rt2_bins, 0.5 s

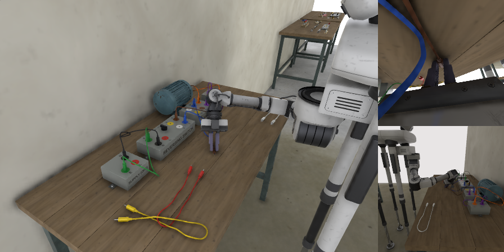R 583 -49 16, -32 55 -77, -85 -52 -2, 12. Base. Camera 229 742 646, 44 -73 -52, -86 -52 0

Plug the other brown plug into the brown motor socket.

0 126 120 149 123 125 130 255 128 128 128
